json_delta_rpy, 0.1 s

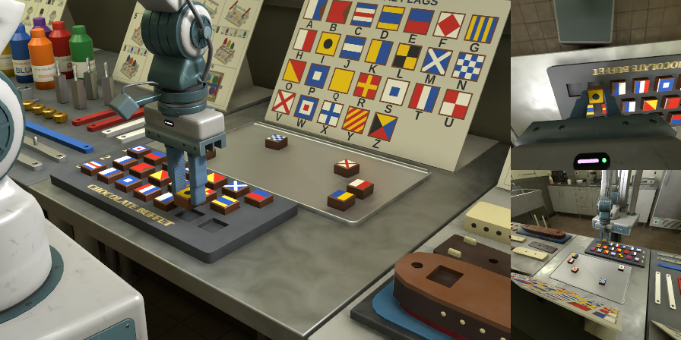R 373 87 57, 1 0 -100, -10 99 0, 29. Camera -62 -542 423, 61 68 -41, 74 -67 -2

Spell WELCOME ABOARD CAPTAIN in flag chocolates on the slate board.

{"arm": {"position": {"x": -0.1, "y": 0.2, "z": -5.2}, "rotation": {"roll": 0.0, "pitch": 0.0, "yaw": -0.5}, "grip": 0.00}}
